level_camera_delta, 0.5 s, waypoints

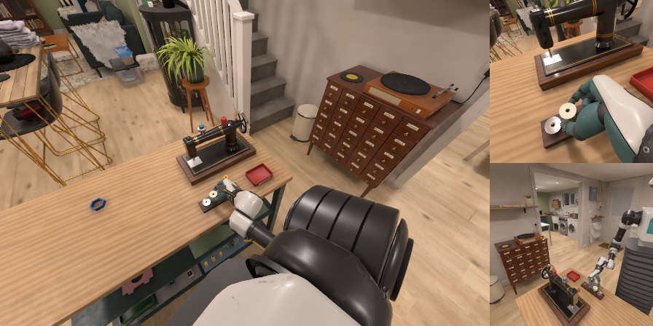R -127 680 418, -71 70 4, 6 0 100, 16, tips 14 25 124, 15 68 125, 7 44 66, -10 42 59, -22 40 54. Base. Head -49 49. Camera 732, 0 75 66, 100 0 0

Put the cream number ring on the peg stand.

R508505502500500500485t500505499i500496499m500500500r500500500l500500500 B500500500
